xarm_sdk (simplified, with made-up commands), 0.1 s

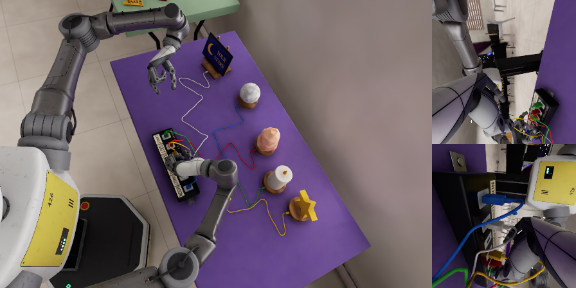R 422 279 76, -39 76 -52, -90 -44 4, 35, tips 13 15 134, 16 86 135, 7 47 80, -11 44 71. L 370 500 203, 32 -79 -52, 92 39 -3, 26, tips 14 -21 134, 16 -80 135, 6 -47 80, -11 -43 71. Camera 459 -104 1030, 11 42 -90, 99 0 12
right.set_servo_cartesian([422.4, 279.3, 75.6, 175.7, 58.9, -67.7])
right.set_gripper_position(288)
right.move_thumb(12.8, 15.4, 134.0)
right.move_index(16.0, 86.4, 135.4)
right.move_middle(6.9, 47.2, 80.1)
right.move_ring(-10.5, 43.6, 71.0)
left.set_servo_cartesian([369.9, 500.2, 202.6, -176.7, 58.5, 115.9])
left.set_gripper_position(212)
left.move_thumb(13.8, -21.4, 133.7)
left.move_index(16.1, -80.3, 135.3)
left.move_middle(6.3, -46.7, 79.8)
left.move_ring(-11.1, -43.4, 71.3)

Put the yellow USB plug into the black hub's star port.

right.set_servo_cartesian([431.2, 262.6, 112.5, 175.6, 58.9, -67.8])
right.move_thumb(12.7, 15.1, 134.2)
right.move_index(15.8, 86.5, 135.5)
right.move_middle(6.2, 47.8, 79.5)
right.move_ring(-10.5, 43.6, 71.1)
left.set_servo_cartesian([369.7, 500.3, 202.6, -176.7, 58.5, 115.9])
left.set_gripper_position(210)
left.move_thumb(13.5, -21.5, 133.7)
left.move_index(15.7, -79.4, 135.4)
left.move_middle(6.2, -46.9, 80.2)
left.move_ring(-11.0, -43.4, 71.4)
